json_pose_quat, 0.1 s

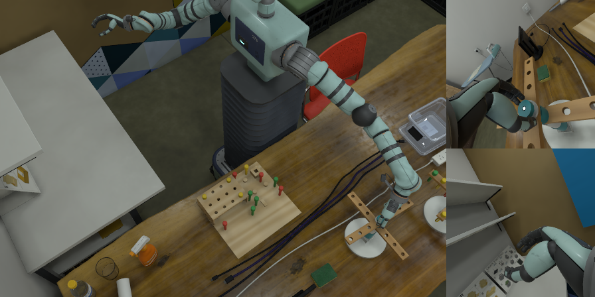R 524 -427 580, 97 -4 -22, -1 -99 15, 42, tips 13 12 104, 18 67 105, 3 67 105. L 43 810 246, 0 0 -100, -91 -42 0, 38, tips 14 -15 104, 17 -67 106, 3 -65 105. Base. Camera 849 931 1809, -28 -41 -87, -80 60 -3
{"right": {"position": [0.524, -0.427, 0.580], "rotation": [0.062, 0.781, 0.046, 0.620], "gripper": 0.042, "thumb": [0.013, 0.012, 0.104], "index": [0.018, 0.067, 0.105], "middle": [0.003, 0.067, 0.105]}, "left": {"position": [0.043, 0.810, 0.246], "rotation": [0.002, 0.842, -0.540, 0.000], "gripper": 0.038, "thumb": [0.014, -0.015, 0.104], "index": [0.017, -0.067, 0.106], "middle": [0.003, -0.065, 0.105]}, "base": [0.000, 0.000, 0.000]}

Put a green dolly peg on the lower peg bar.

{"right": {"index": [0.017, 0.066, 0.105]}, "left": {"position": [0.043, 0.810, 0.245], "gripper": 0.040, "thumb": [0.013, -0.013, 0.104], "index": [0.017, -0.066, 0.106], "middle": [0.004, -0.066, 0.105]}}
